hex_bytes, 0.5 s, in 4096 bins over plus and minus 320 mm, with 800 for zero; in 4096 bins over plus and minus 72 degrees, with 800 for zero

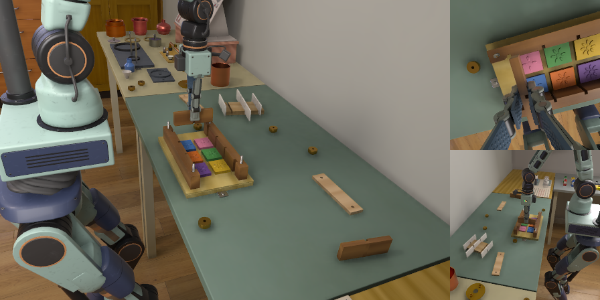R -60 450 946, 0 100 -2, 37 -2 -93, 11. Base. Camera 564, 3 51 86, 100 -6 0

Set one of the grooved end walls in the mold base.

7FD7AC839800800800FFF800800800
